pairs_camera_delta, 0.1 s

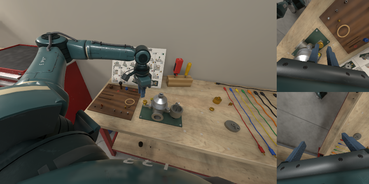R 455 185 142, 0 75 66, -38 -61 69, 110. L 17 7 549, 1 74 67, -34 -62 70, 24. Base. Head 38 42. Camera 1333, 0 -75 -66

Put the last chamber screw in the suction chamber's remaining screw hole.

R: position x=+0 y=+0 z=+0 | L: position x=-35 y=+30 z=+14 rotation rx=-0.3 ry=+6.6 rz=+6.2 | base forward=+0 left=+0 turn_left=+0.0
